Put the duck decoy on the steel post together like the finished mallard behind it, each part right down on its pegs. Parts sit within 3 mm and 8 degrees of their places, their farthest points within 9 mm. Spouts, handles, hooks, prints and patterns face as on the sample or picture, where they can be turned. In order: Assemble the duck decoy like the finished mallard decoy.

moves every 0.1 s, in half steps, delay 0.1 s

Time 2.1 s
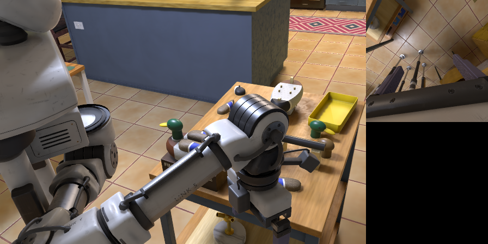C532 R517628353500600500541500409110e439603324

hold
B500501499
B500504498
B500509496
B499514493
B499519491
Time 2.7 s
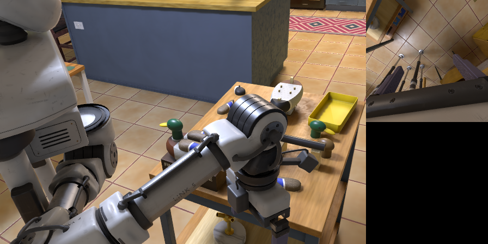C532 R516628354500600500540500409110e437603326

B499523489
B499526487
B499530485
B499533484
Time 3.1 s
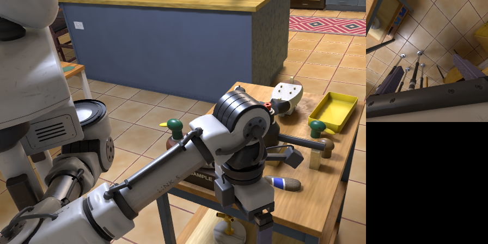C532 R511628358500600500538500407110e432603331

B499536482
B499539481
B499542480
B499543479
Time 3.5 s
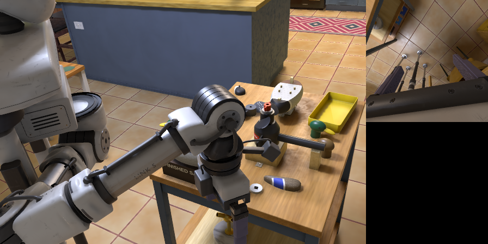C532 R502628365500600500532500405110e420603345

B499544478
B499545477
B499546477
B499545478
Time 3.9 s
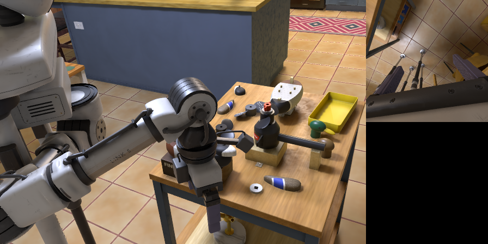C532 R492628374500600500526500403110e409603360

B499545478
B499544478
B499542479
B499540481
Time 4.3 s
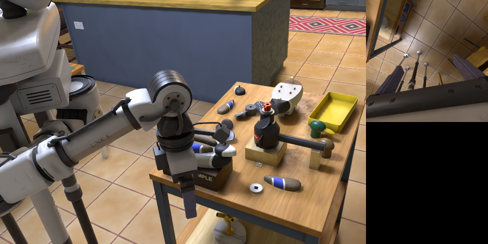C532 R483628384500600500520500402110e399603374

B499538482
B499535482
B500532484
B500529486
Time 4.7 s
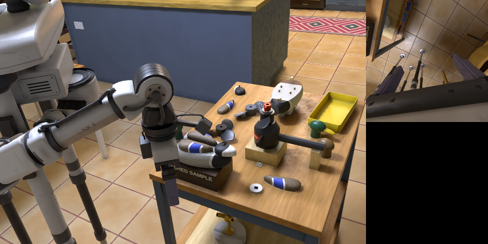C532 R476627393500600500515500401110e392603387

B499525488
B499520490
B499516492
B500512494
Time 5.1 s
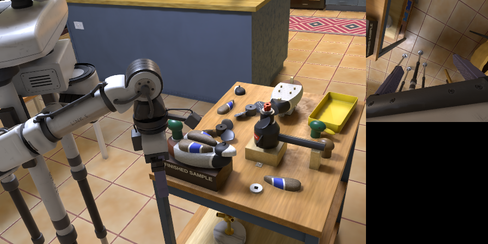C532 R472627398500600500511500401110e388603394

B500507496
hold
B500502499
B501505497
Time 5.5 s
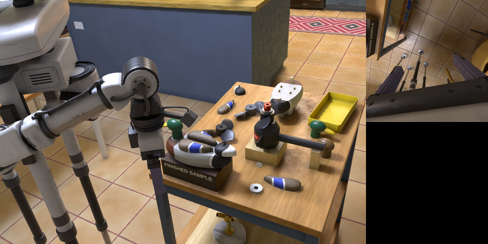C532 R471628399500600500510500401110e388603396

B503510495
B504514493
B505518491
B507521489
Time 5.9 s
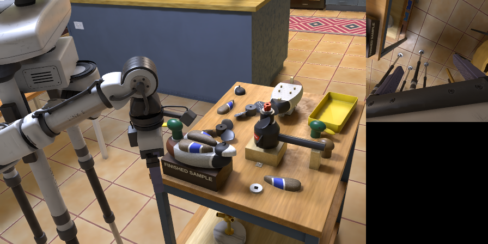C532 R470628402500600500509500400110e387603401

B508525487
B509528486
B509531484
B510533483
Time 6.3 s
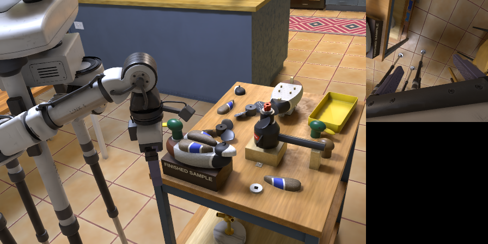C532 R470628408500600500505500400110e386603411

B511536481
B512538480
B513540479
B514542478
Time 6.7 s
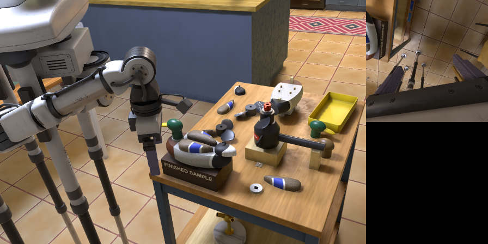C532 R469628417500600500499500400110e386603425

B514544477
B514545477
B514545477
B515546476
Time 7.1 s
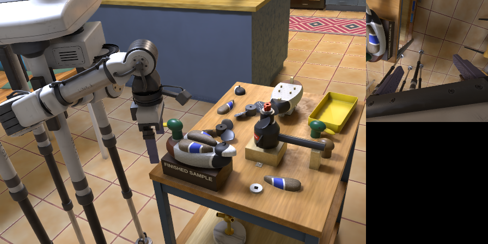C532 R469628428500600500493500400110e386603442

B515546475
B515546476
B515545476
B514545477
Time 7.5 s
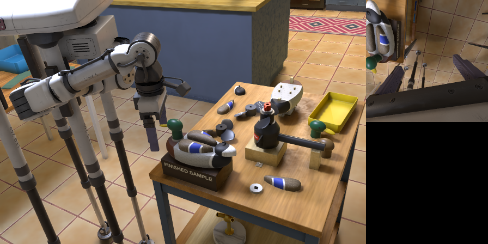C532 R470628440500600500486500401110e388603459

B514544477
B513542478
B513540479
B512538480
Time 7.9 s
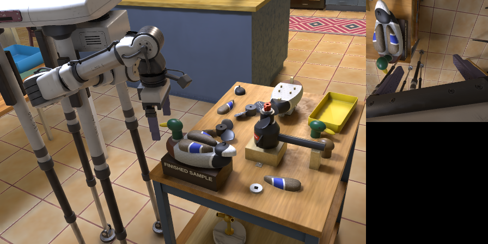C532 R471627450500600500479500402110e391603475

B511536481
B510533483
B510530484
B509527486
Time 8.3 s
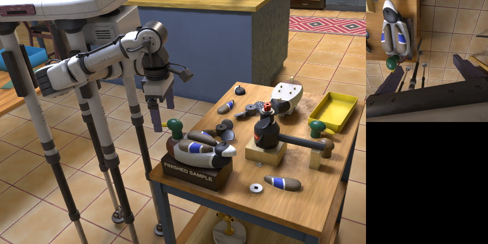C532 R472628458500600500475500403110e393603484

B508524487
B506521489
B505517491
B504514493
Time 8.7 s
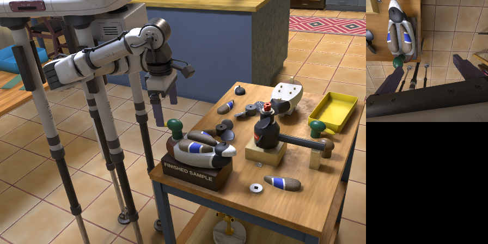C532 R474628465500600500470500404110e396603495

B503510495
B502506497
hold
hold
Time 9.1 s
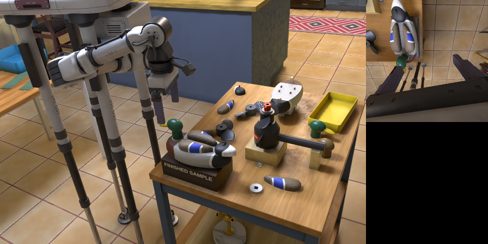C532 R475627467500600500469500405110e397603497

R500488500500500500460e497478509
R506474500500500500460e502448516
R531470499500500500460e521424512
R564480498500500500460e545436494
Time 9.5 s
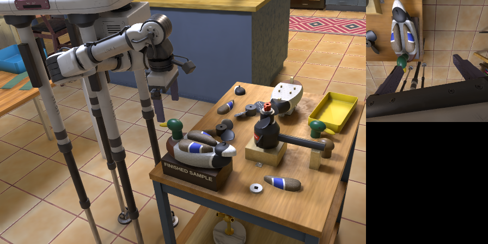C532 R476624467500600500469500405097e398594499

R592514497500502500500e566468469
R609548497e576498453
R613568498500502500500e583514449
R613572498e585520452
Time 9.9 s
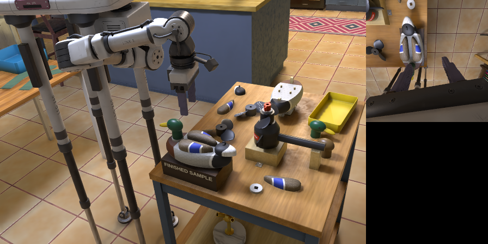C532 R495629466500600501468500405065e414591491

R610574498499502499500e587524456
R610574498499504499500e593540456
R610576498
R610576498
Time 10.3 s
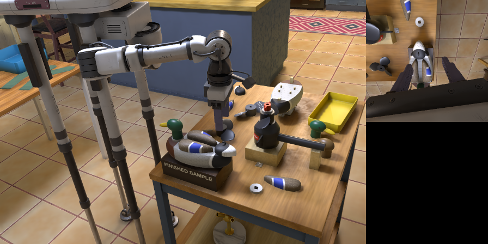C532 R518644465500600500466500406065e433598482

R610576498500502500500
R610578498e603538486
R607582498499504499500e602538493
R599584498e596540498
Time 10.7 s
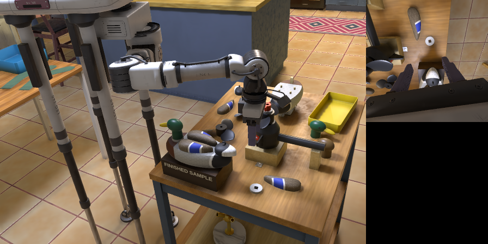C532 R541660465499600501465501406065e455606478

R582590499
R562590499
R537584499
R514570500
